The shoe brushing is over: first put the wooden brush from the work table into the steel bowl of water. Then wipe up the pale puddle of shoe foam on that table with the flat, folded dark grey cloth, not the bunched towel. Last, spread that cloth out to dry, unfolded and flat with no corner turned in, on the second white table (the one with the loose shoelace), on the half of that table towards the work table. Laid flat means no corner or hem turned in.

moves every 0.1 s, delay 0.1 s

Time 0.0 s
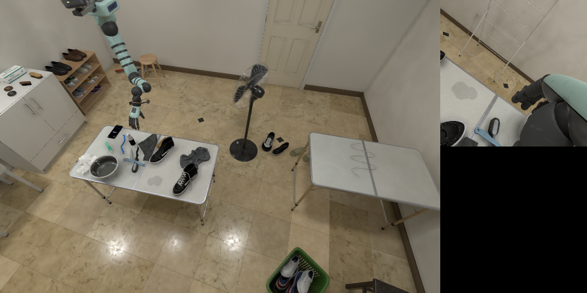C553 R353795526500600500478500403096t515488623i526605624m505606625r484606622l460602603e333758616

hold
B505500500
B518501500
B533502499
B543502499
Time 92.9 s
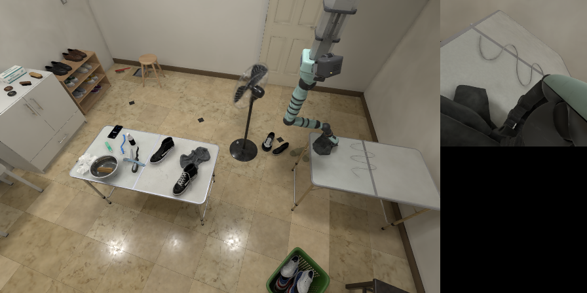C553 R764875533506600497592493461005t515535625i521556626m505555625r489540566l473537559e654814552

Rt500506500i499494500m500495500
Rt500507500i499493499m500494500
Rt501508499m500495499
Rt501513496i499492498m500494497r500500499l500500499
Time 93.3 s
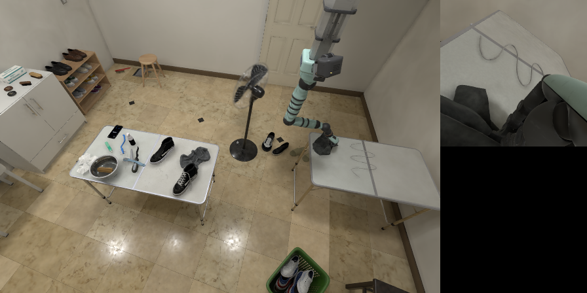C553 R764875533507600497592493461001t514536626i521552626m505552627r489540566l473537559e654814552

Rt502522493i499489496m500490495r500500497l500500498
Rt503526491i499486495m500488494l500500497
Rr500500497
Rr500500497l500500498
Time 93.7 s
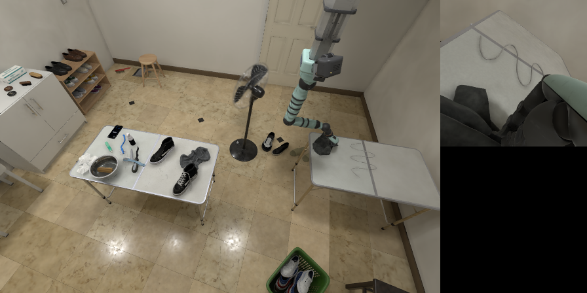C553 R764875533507600497592493461000t514537626i521552626m505551627r489540563l473537557e654814552

R500497497l500500498
R502487490r500500497l500500498
R504478484l500500498
R505475482r500501497l500501498
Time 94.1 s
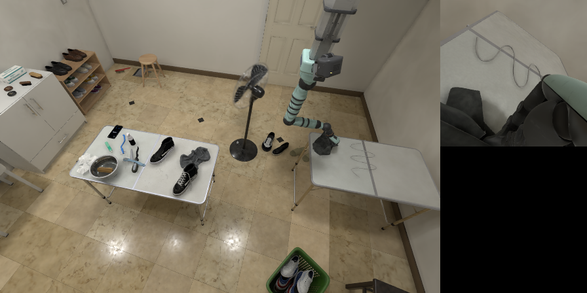C553 R764873531507600497592493461000t514537626i521551626m505551627r489540560l473537555e654814552

R504478484r500501497l500501498
R502488491l500501498
Rr500501498
Rl500501499
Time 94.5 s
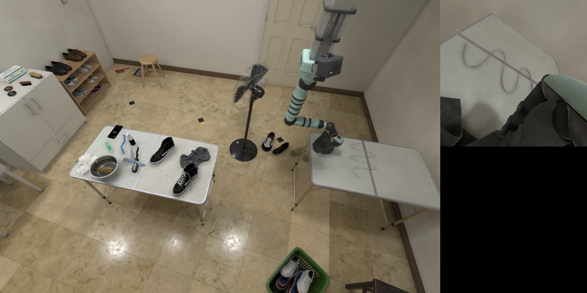C553 R766864525507600498592493461000t514537626i521551626m505551627r488541557l473538552e656814552

R500500500r500502499
Rl500501499
Rl500501499
hold
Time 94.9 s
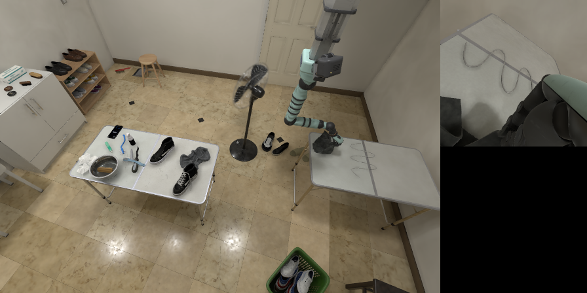C553 R766864525507600497592493461000t514537626i521551626m505551627r488543555l472539551e656814552

hold
hold
hold
hold
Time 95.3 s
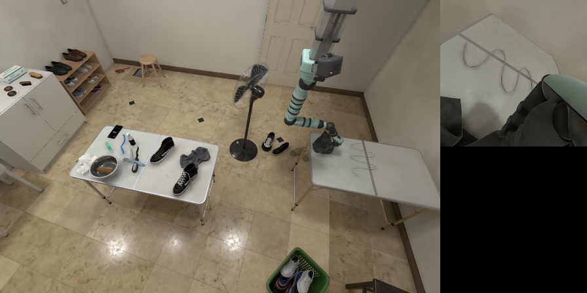C553 R766864525507600497592493461000t514537626i521551626m505551627r488543555l472540550e656814552

hold
R504489485499506498500
R507478469498512497500
R510477463497514496500
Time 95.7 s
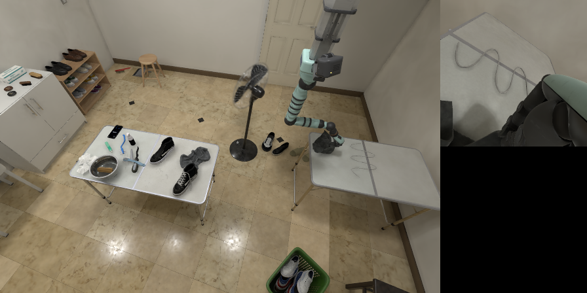C553 R767861521508600496589491456000t514537626i521551626m505551627r488543555l472540550e657814552

R509483463497513496500
R509492462498511498500
R511499460499510499500
R513505459499509498500
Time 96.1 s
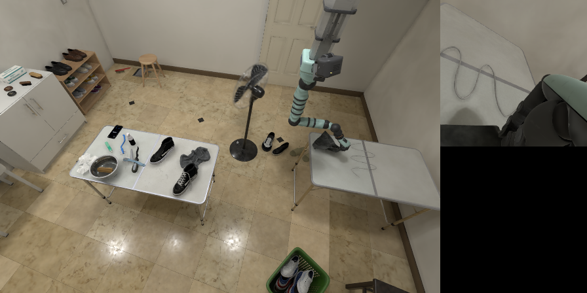C553 R771855504511599492579486440000t514537626i521551626m505551627r488543555l472540550e665814551

R512510459498508498500
R511515461498508499500
R511518464499508499500
R510521467499508499500
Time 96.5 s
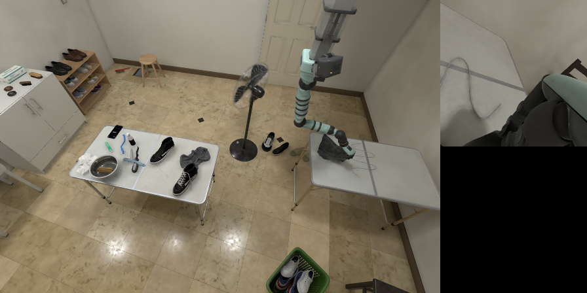C553 R777860486512599488571483431000t513537626i521551626m505551627r488543555l472540550e675812546

R509523469499507500500
R510525471500506500500
R509526472500506500500
R507526476499506500500
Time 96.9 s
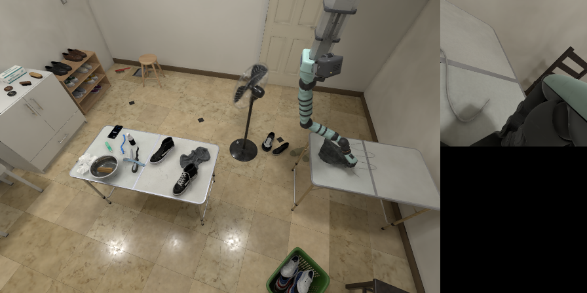C553 R780869474511599487564483425000t513537626i521551626m505551627r488543555l472540550e685809540

R507526480499505500500
R505525483500504500500
R504522486500503499500
R502513493
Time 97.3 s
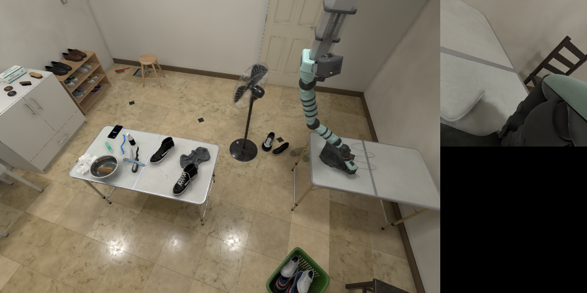C553 R783882463510599486558483420000t513537626i521551626m505551627r488543555l472540550e696804533

R500504499500501500500
hold
hold
hold
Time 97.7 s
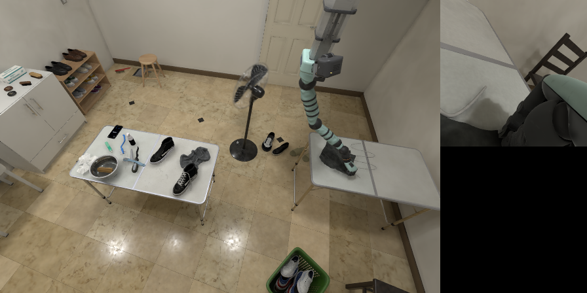C553 R784884463510598486556483419000t513537626i521551626m505551627r488543555l472540550e699803531

hold
Rt503520493i499492497m500493495r500499502l500500501
Rt502503497i501506500m500507498r500498506l500499504
Rt502487499i502518501m500518499r500498506l501498507
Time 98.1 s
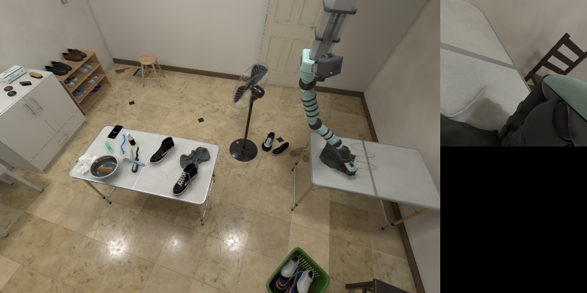C553 R783884463510598486556483419000t513537626i521551626m505552627r488543557l472540551e699803531

Rt502482499i502521499m500516499r500499505l500499506
Rt501482499i502517499m500516500r500499505l500499505
Rt500492499i501508499m500508500r500499504
Ri500502500m500504500
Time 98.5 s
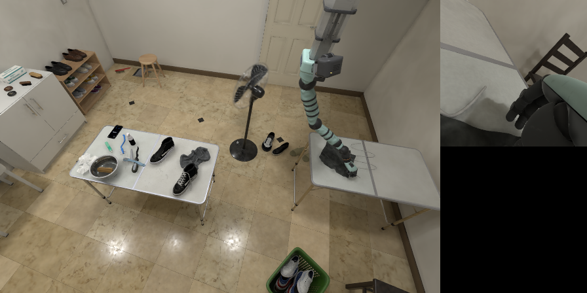C553 R783884463510598486556483419033t515522625i523571626m505569625r489541563l473538558e699803531

hold
hold
hold
hold
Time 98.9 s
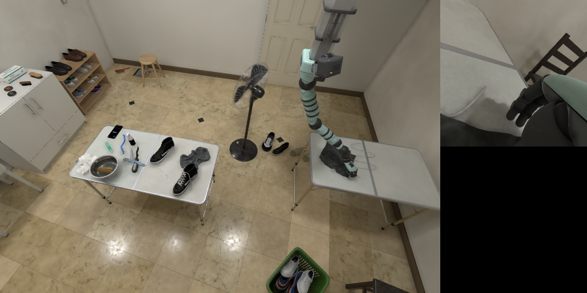C553 R783884463510598486556483419039t515520624i523573625m505573625r489540566l473538559e699803531

R500482500
R498465501
R491463506500498500500
R482469513500496501500
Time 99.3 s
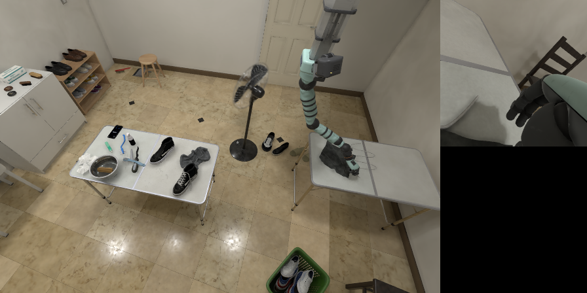C553 R783874463510598486557482420038t515520624i523573625m505573625r489540566l473538559e695805533

R471476520501495501500
R465482525501494501500
R461485527501493501500
R461484529501492501500
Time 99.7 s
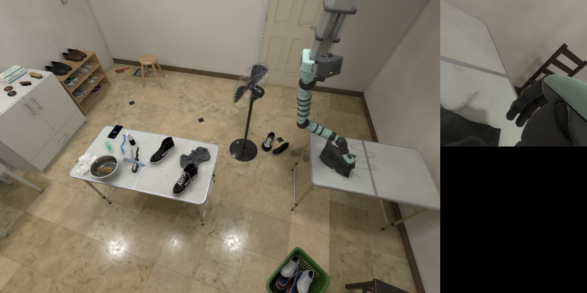C553 R770864472510599487563484424038t515520624i523573625m505573625r489540566l473538559e680811541

R460484529501492502500
R460485529502493502500
R461485528502493501500
R460484528501492501500
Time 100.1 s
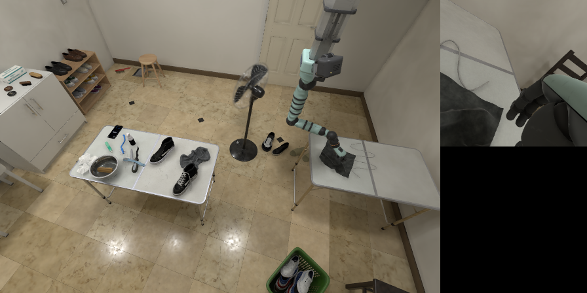C553 R753857485510599490572486432038t515520624i523573625m505573625r489540566l473538559e660814551

R460484529501492501500
R461485528502493501500
R465486526502493501500
R468487524501494501500
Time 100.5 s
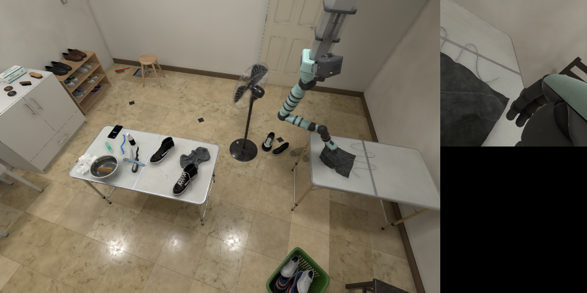C553 R735850497509599493579488440038t515520624i523573625m505573625r489540566l473538559e644812564

R476491518501495501500
R489497509
hold
hold
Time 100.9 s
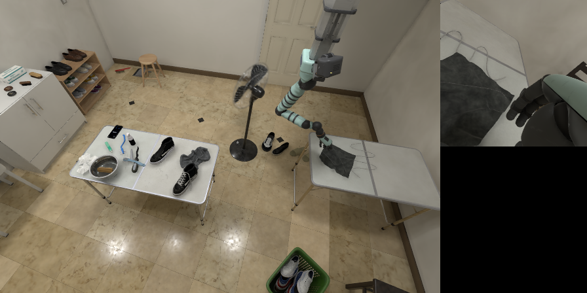C553 R727846504509599494583489445038t515520624i523573625m505573625r489540566l473538559e640809575

hold
hold
R510508499500493501500
R519517499500485502500
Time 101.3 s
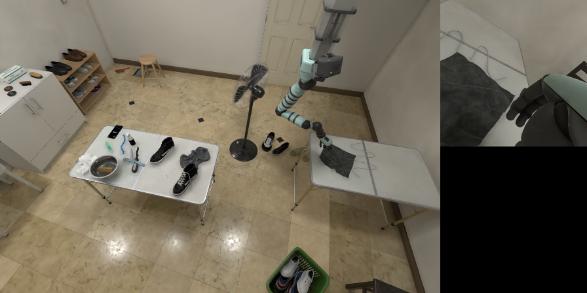C553 R728847504509599494583490446038t515520624i523573625m505573625r489540566l473538559e640809575

R522520498501482502500
R521521500501482503500
R521520500501483503500
R522520500501482502500
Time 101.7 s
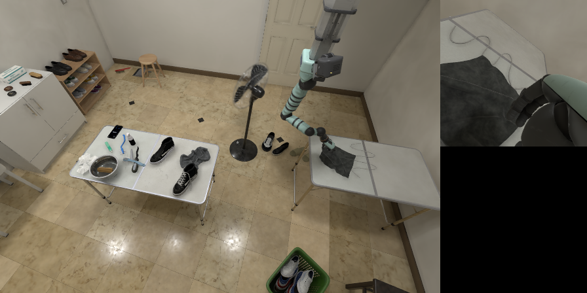C553 R736855503506600496594493466038t515520624i523573625m505573625r489540566l473538559e650812565

R521520499501482502500
R521520499501483503500
R522520500501483503500
R521521500501483502500
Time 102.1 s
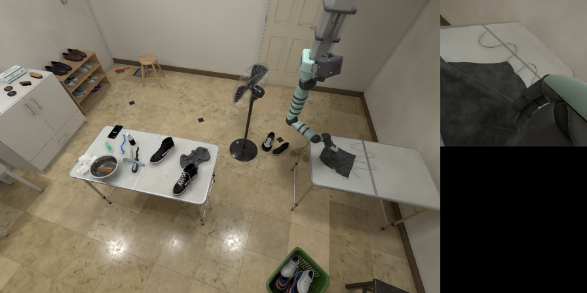C553 R745864503502600498600497492038t515520624i523573625m505573625r489540566l473538559e660814552

R515529500501487501500
R508536500501493501500
R503535501
R501529499
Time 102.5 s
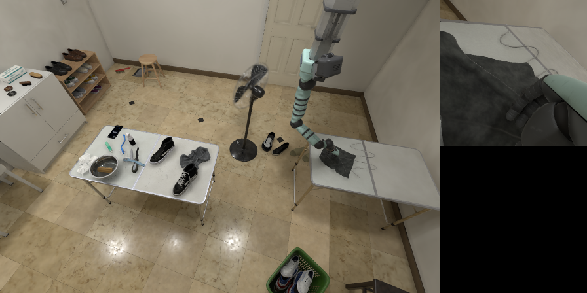C553 R752878503500600500599500512038t515520624i523573625m505573625r489540566l473538559e667813543

R500525500
R499521500
R500512500
hold
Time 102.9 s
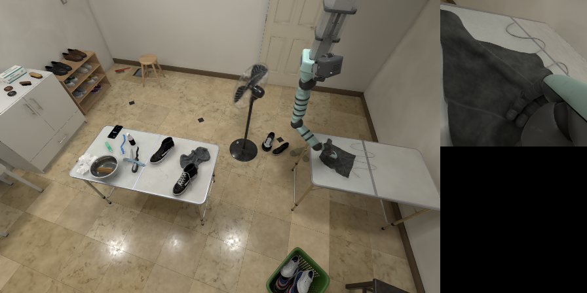C553 R752888503500600500599500512038t515520624i523572625m505573625r489540566l473538559e668813542

Rt500501500
hold
Rt500502500i500499500m500499500
Rt500505500i500495500m500496500
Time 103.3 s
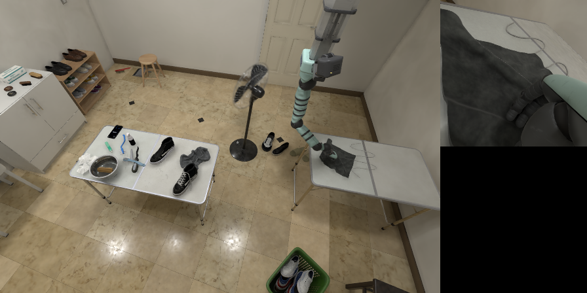C553 R752888503500600500599500512038t515520624i523572625m505573625r489540566l473538559e668813542

hold
Ri500495500m500496500
Rt500504500i500495500m500496500
Ri500495500m500496500
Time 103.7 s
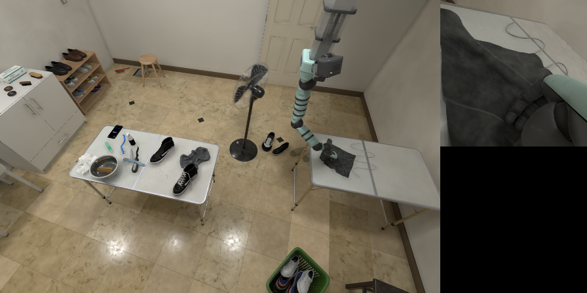C553 R752888503500600500599500512030t515523624i522568625m505568625r489540566l473538559e668813542

Rt500504500i500495500m500496500
Rt500504500i499495500m500496500
Rt500504500i499495500m500496500
Rt500504500i499494499m500496500
